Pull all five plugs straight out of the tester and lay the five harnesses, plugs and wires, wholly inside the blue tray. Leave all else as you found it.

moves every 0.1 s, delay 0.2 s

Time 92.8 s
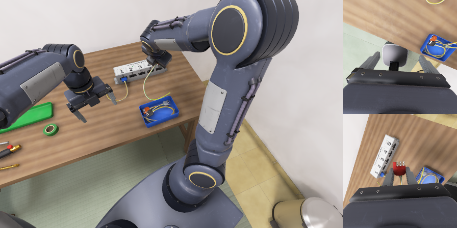C557 R485619392496584554578537449032e530533305 L434623331500600500576500565110e432541256 E460557

R498503476501509505500
R499502489
R500501497500501501500
hold
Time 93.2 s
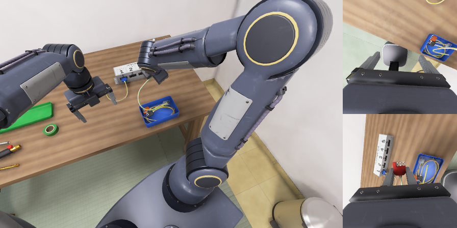C557 R484621377496581558562547438032e538533301 L434623331500600500576500565110e431541256 E460557

hold
hold
hold
hold
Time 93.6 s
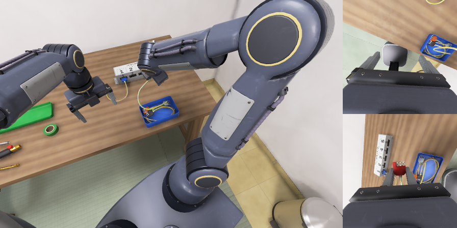C557 R484621377496581558561548437032e539533301 L434623331500600500576500565110e431541256 E460557

hold
hold
hold
hold
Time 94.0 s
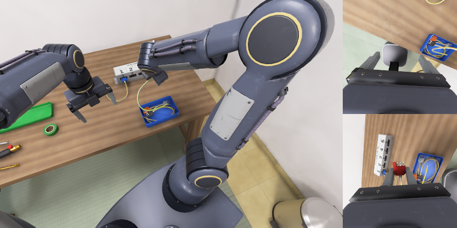C557 R484621377496581558561548437032e539533301 L434623331500600500576500565110e431541256 E460557

hold
hold
hold
hold
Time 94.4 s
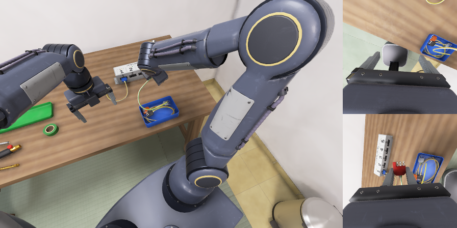C557 R484621377496581558561548437032e539533301 L434623331500600500576500565110e431541256 E460557

hold
hold
hold
hold
